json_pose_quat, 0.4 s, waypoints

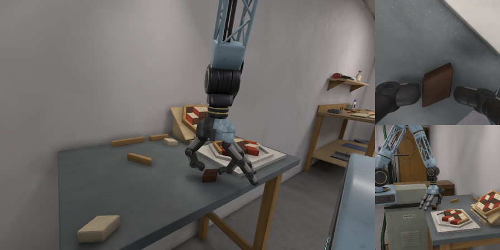R 467 -67 28, 1 0 -100, -88 -48 0, 40, tips 0 -33 158, 30 125 157, 0 30 160, -30 124 157. Base. Camera 183 343 295, 68 -69 -24, -70 -71 7
{"arm": {"position": [0.467, -0.067, 0.028], "rotation": [0.000, -0.861, 0.509, -0.003], "gripper": 0.040, "thumb": [0.000, -0.033, 0.158], "index": [0.030, 0.125, 0.157], "middle": [0.000, 0.030, 0.160], "ring": [-0.030, 0.124, 0.157]}, "base": [0.000, 0.000, 0.000]}

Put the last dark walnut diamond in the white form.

{"arm": {"position": [0.467, -0.067, 0.025], "rotation": [0.001, -0.861, 0.509, -0.004], "gripper": 0.035, "thumb": [0.000, -0.029, 0.158], "index": [0.030, 0.124, 0.156], "middle": [0.000, 0.027, 0.160]}}
